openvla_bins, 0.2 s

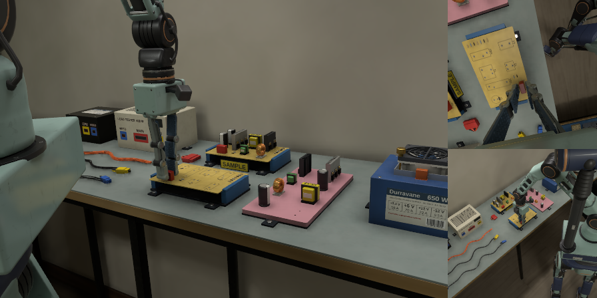R -120 39 911, 5 96 28, -55 26 -79, 20. Base. Camera 350, -5 -96 -28

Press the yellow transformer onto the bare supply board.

130 114 123 128 128 128 37 128 128 128
